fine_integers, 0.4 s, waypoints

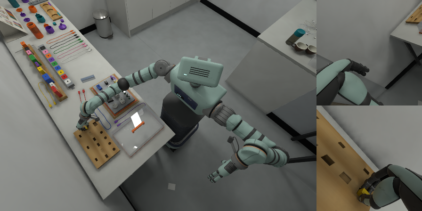R 708 -343 37, 0 0 -100, 100 -3 0, 6, tips 13 27 104, 20 46 105, 5 46 106. L 352 371 306, 0 0 -100, -100 0 0, 81, tips 13 10 103, 18 -89 104, 3 -90 105. Base. Camera 596 174 1019, -34 -28 -90, -72 69 6
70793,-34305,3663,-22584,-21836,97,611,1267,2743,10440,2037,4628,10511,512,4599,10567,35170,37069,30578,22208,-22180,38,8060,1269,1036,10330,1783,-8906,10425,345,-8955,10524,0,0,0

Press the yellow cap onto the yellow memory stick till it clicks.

66324,-36482,7050,-22586,-21830,101,0,1360,3942,10073,1828,4032,10308,501,3868,10257,35141,37073,30588,22213,-22185,40,8060,1268,1036,10330,1783,-8906,10425,345,-8955,10524,-1,0,-4
